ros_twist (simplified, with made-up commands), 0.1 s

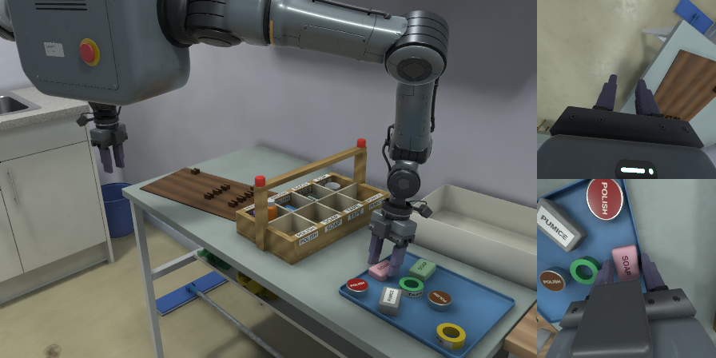R 264 -506 32, -18 9 -98, 42 91 0, 51. L 234 311 147, -1 0 -100, 100 -2 -1, 34. Base. Camera -674 -751 666, 79 46 -40, 49 -87 -3

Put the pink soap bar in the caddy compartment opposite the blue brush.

right_twist: {linear: {x: 0.000, y: 0.000, z: 0.000}, angular: {x: 0.00, y: 0.00, z: 0.00}}
right_gripper: {position: 0.051}
left_twist: {linear: {x: 0.000, y: 0.000, z: 0.000}, angular: {x: 0.00, y: 0.00, z: 0.00}}
left_gripper: {position: 0.034}
cmd_vel: {linear: {x: 0.000, y: 0.000}, angular: {z: 0.00}}
